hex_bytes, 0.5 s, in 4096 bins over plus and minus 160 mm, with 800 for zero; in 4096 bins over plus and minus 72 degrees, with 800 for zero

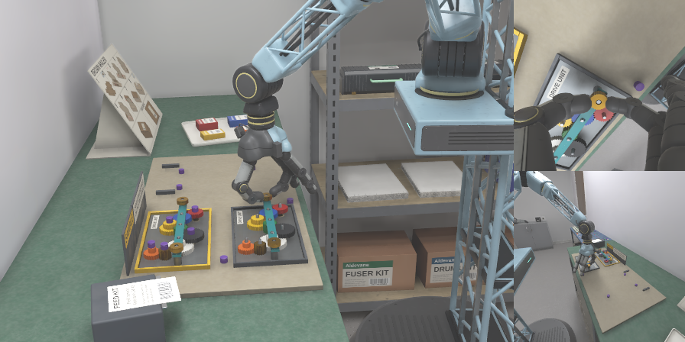R 4 589 1305, 4 100 4, 84 -6 54, 18, tips 0 -23 157, 30 99 175, 0 19 159, -30 106 171. Base. Camera 639, -1 37 93, 100 3 0

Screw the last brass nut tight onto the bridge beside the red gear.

7F67F98067F97CFBB5F9E8008008008007D18108008008008007C6818800800800
